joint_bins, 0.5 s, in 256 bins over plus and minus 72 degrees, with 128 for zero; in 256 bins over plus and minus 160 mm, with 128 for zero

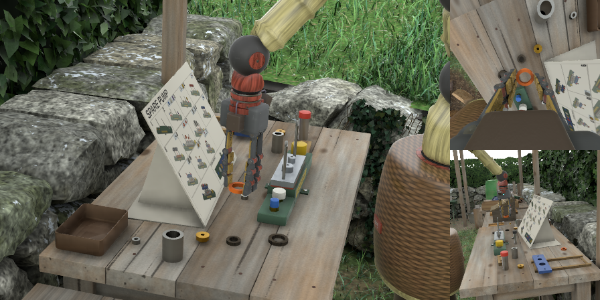R joints -18 14 29 91 -1 45 -36, 577 174 137, 2 0 -100, 81 -59 2, 42. Torso joints 229. Base. Camera 750 1636 804, -9 -92 -38, -100 8 5

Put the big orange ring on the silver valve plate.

139 103 130 151 129 127 105 63 128 128 128 128
